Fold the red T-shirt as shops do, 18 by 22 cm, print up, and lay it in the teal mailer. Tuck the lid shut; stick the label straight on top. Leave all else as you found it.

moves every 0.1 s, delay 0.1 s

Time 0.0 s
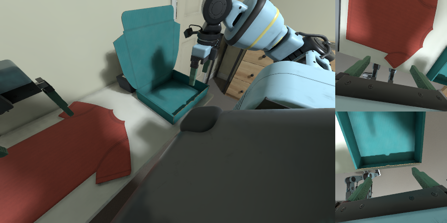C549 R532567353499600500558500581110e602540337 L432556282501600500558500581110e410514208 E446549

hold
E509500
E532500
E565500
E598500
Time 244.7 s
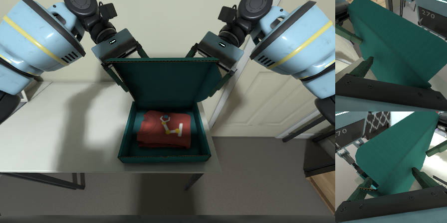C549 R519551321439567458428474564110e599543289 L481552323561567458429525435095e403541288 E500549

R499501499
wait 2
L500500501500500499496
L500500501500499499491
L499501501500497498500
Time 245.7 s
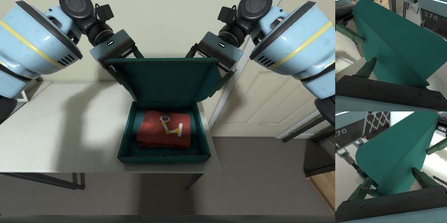C549 R519551321439567458428474564110e599543289 L480552324566564461433527430078e400543287 E500549

L498500501498494495491e488505493
L499500501498494495500
L499500501499493495493
L499501501499493494500
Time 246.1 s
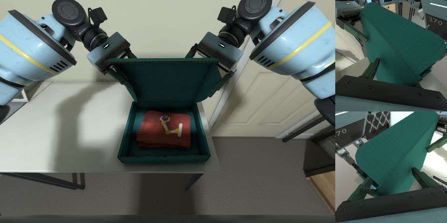C549 R519551321439567458428474564110e599543289 L480552324574558466442530424061e395545284 E500549

L499500501499493494492
L499500501499493495500
L499500501499493495493
L500500501499493494500
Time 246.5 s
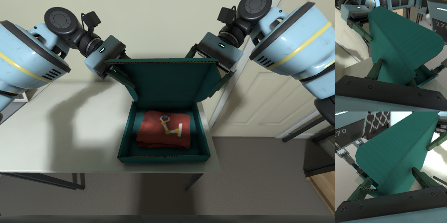C549 R519551321439567458428474564110e599543289 L479552324582551473453532418047e390549281 E500549

L500500501499494494491
L500500501499494494494
L500500501499494494494
L500500502499493494500e490505491
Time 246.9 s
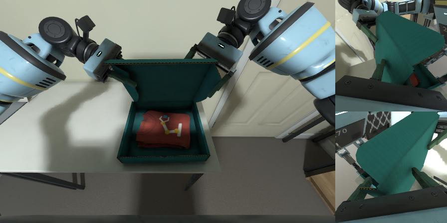C549 R519552321439567458427475564110e599543289 L479552324588543481464535413035e386553277 E500549

L500500502499493494494
L500500501499494495500
L501500501500496496500
L501500501500498498500
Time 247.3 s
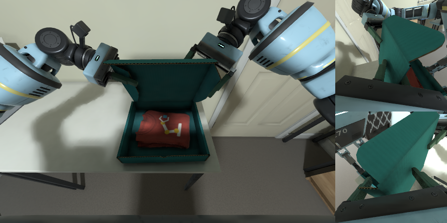C549 R519552321439567458427475564110e599543289 L479552325593535490476536410025e382555273 E500549

L500500501500499499500
L500500500500499499500
hold
hold
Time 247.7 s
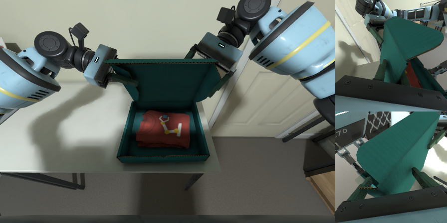C549 R519551321439567458427475564110e599543289 L479552325594533492480536409025e381556272 E500549

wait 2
L500500500500500500497
L500500501500499499500
L500500501500498498490
L500500501500497497500
L499499501500495496500
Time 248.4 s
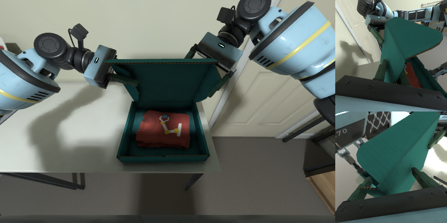C549 R519551321439567458427475564110e599543289 L479551326595531494482536409025e380557271 E500549

L499500500500495496494
L499499501499495495492
L500499501499495496495
L500499501500496497500
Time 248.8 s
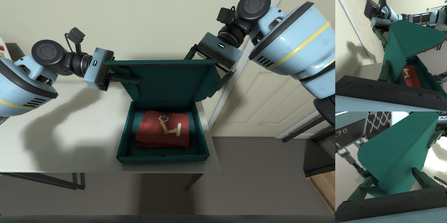C549 R519552321439567457427475564110e599543289 L479551326597525501492536407012e378559268 E500549

L500500501500496497495
L500500502500497497500
L501500501500498498500
L501500501500499499500
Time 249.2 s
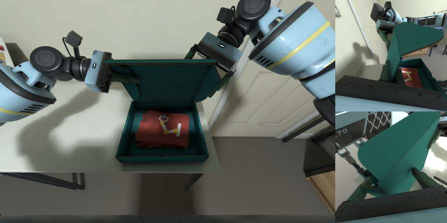C549 R519551321440567457427475564110e599543289 L478551327598520508500536407009e376560266 E500549

hold
L500500500501500499496
L500500500
L500500500500500500500
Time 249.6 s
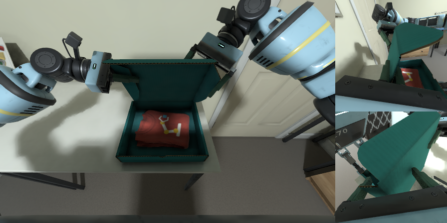C549 R519551321440567457427475564110e598543289 L479551327598519509501537407009e376561266 E500549

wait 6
R501500501
R502499502
R503499502
R503499502500501500500
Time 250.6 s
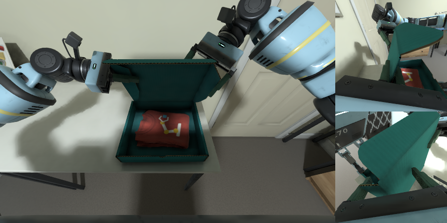C549 R519551321440567457427475564110e598543289 L479551327598520509501536407009e376561266 E500549

R504499503
R505498503
R505498504
R505498505499500501500
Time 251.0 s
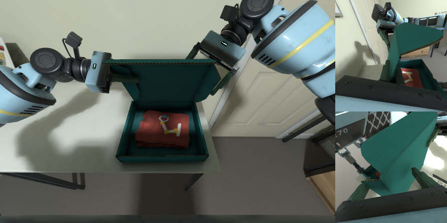C549 R521551322439567458428475564110e599542289 L479551327598520509501536407009e376561266 E500549

R504498505
R504499504500500500500
hold
R501500501
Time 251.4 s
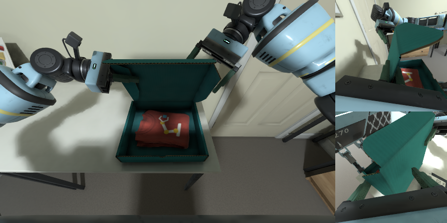C549 R523550324439567458428475565110e598542289 L479551327598519509501536407009e376561266 E500549

R499500500
R497500499
R495500498
R494501498
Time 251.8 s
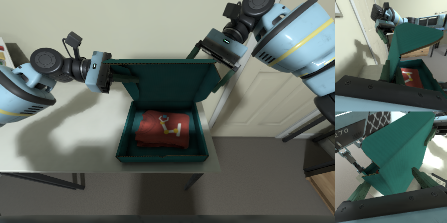C549 R522550324439567458428475565110e598542289 L479551327598519509501536407009e376561266 E500549

R494501499
R494501499
R494501499
R494500499
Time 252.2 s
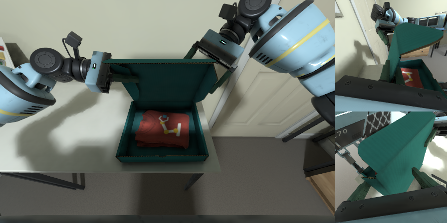C549 R520550323439567457428475565110e597542290 L478551327598520509502536407009e376561266 E500549

R494500499
R494500499
R493500500
R493500500e497497501 L501500500
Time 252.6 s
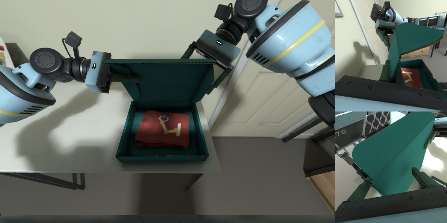C549 R517550323439567457428475564110e596542290 L478551327598519509502536407009e376561266 E500549

R494500500e498496501
R495500500500500500497
R495500500499501501500
R496499501499501502497
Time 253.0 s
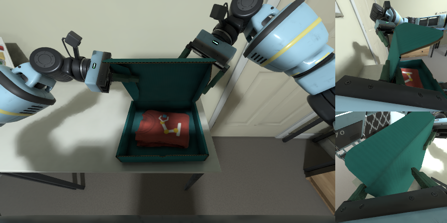C549 R515550323439567457428475564107e595541291 L478550327598519509502536407009e376560266 E500549

R497500501499501502500
hold
R498500500499501501500
R498500500499501501497
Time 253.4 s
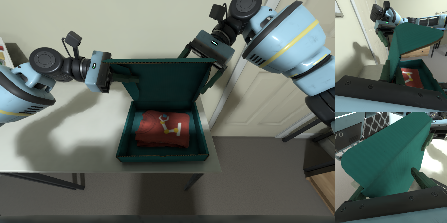C549 R514550323437565457429474566105e594542291 L479551327598519510502536407009e376560266 E500549

hold
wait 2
R500500501500501501500
R499500501500501501497
hold
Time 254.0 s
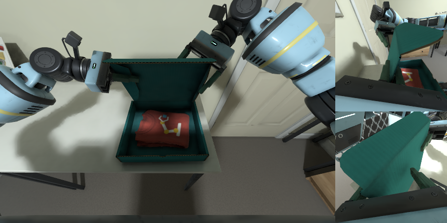C549 R514550323435563457430474567102e595543291 L479551327598520510502536407009e376560266 E500549

R499500501500501500496
R499500501500501501500
R499500501500501501495
R498500501500502501500
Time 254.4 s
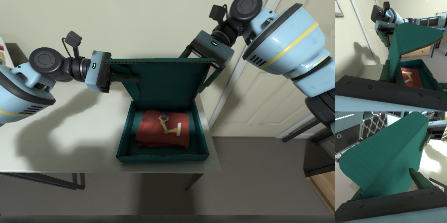C549 R513550323434563458431473568096e595543291 L478550327598520510502536407009e376560266 E500549

R498500501500502502494
R499500501499503502500
R499500501499503502492
R499500501499504503500
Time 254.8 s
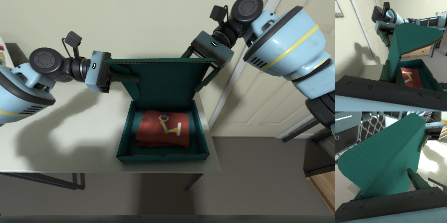C549 R513550324432561460434472570086e596544290 L478551327598520510502536407009e376560266 E500549

R500500501499505504492
R500500501499505504500
R501500501499505504491
R501500501499505504500
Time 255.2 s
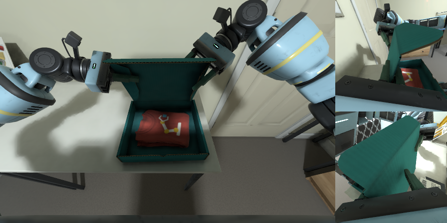C549 R513550324426557463440470574071e599547289 L478551327598520510502536407009e376560266 E500549

R501500501499505504493
R500500501499505504500
R501500501499506504490
R501500501499506505493
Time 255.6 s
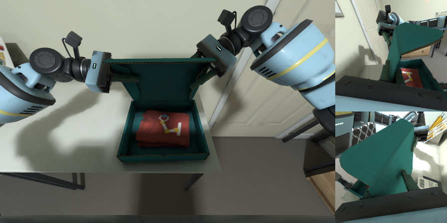C549 R513550324421552468448468579056e603549287 L479551327598520510502536407009e376560266 E500549

R502500501498506504492
R501500501498506504493e510503493
R501500501499506504490
R500500501500506505494
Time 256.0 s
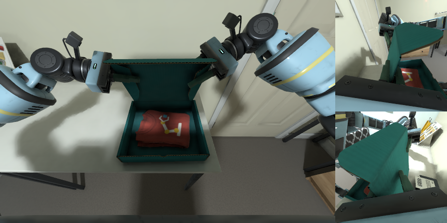C549 R513550325415545475458467584043e607552284 L479551327598519509502536407009e376561266 E500549

R501501501499506505490
R501500502499507505490
R500499503499508505490
R501500502499507505494
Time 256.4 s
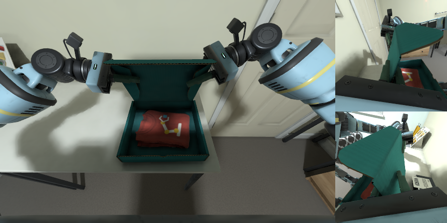C549 R513550326409538484469465589029e611556280 L479551327598519509501537407009e376561266 E500549

R501500501500506505490
R501500501500506505500
R500500501499505505497
R500500502499504504500
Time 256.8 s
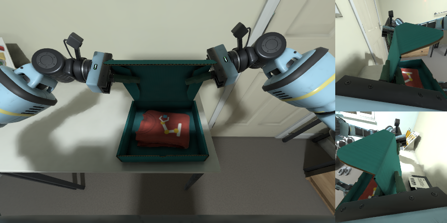C549 R513549326405531493482464591019e615559277 L479551327598519509501537407009e376561266 E500549

R500501501500504503497
R500501501500503503500
R501501501500502502500
R501500501500501501500
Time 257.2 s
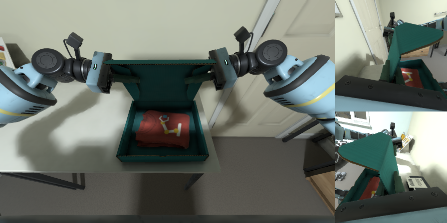C549 R513549327403525499490463592016e617561275 L479551327598519509501536407009e376561266 E500549

R500500501500501501500
hold
hold
hold
